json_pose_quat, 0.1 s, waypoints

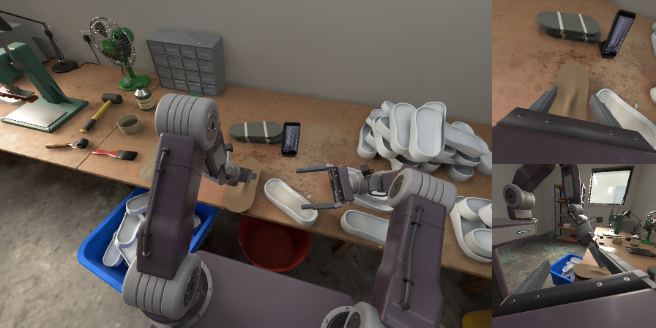R 437 -48 202, -29 95 -12, 91 31 29, 110. L 513 171 100, 60 -12 -79, -6 -99 10, 75. Camera 16 21 795, 61 17 -77, 28 -96 0
{"right": {"position": [0.437, -0.048, 0.202], "rotation": [0.468, -0.355, -0.660, -0.468], "gripper": 0.110}, "left": {"position": [0.513, 0.171, 0.100], "rotation": [0.059, 0.946, -0.014, 0.319], "gripper": 0.075}}

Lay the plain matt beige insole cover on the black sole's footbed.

{"left": {"position": [0.501, 0.175, 0.124], "rotation": [0.060, 0.945, -0.014, 0.320]}}
